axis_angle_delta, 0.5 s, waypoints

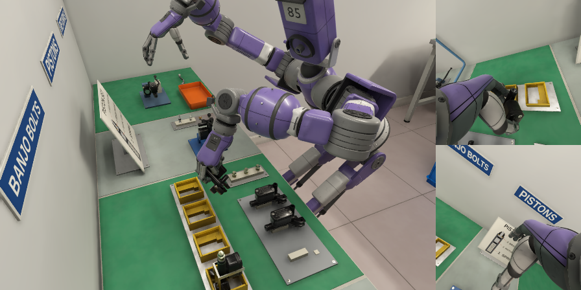R 586 -121 1182, 0 0 -100, 100 0 0, 96, tips 15 -12 123, 21 106 124, 4 106 125, -13 107 122. L 549 170 934, -15 -18 -97, -85 -48 22, 47, tips 15 -15 124, 24 -75 125, 6 -77 125, -10 -43 56. Base. Camera 728 776 1491, -25 -76 -59, -94 34 -4

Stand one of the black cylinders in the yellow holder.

right position: 0.0 0.0 0.0
left position: 3.0 2.9 0.7; rotation: -0.83 -0.44 -0.33 32.2; gripper: 3.2; thumb: 0.1 -2.7 -0.6; index: -0.2 1.4 -0.3; middle: 0.0 1.3 -0.4; ring: 0.0 0.0 0.0
base: 0.0 0.0 0.0
